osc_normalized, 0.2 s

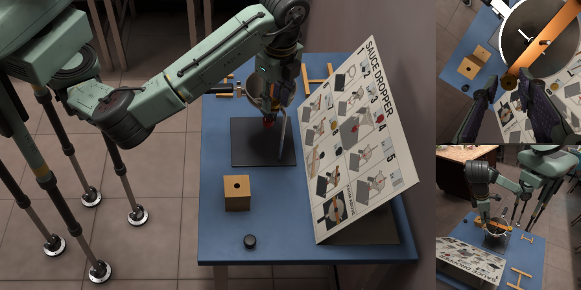R 722 86 1122, 0 0 -100, 41 91 0, 33. Base. Camera 934 -579 1859, -29 54 -79, 90 44 -3

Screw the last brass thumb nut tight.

[-0.002, -0.002, -0.003, -0.001, 0.006, 0.662, 0.45, 0.000, 0.000, 0.000]
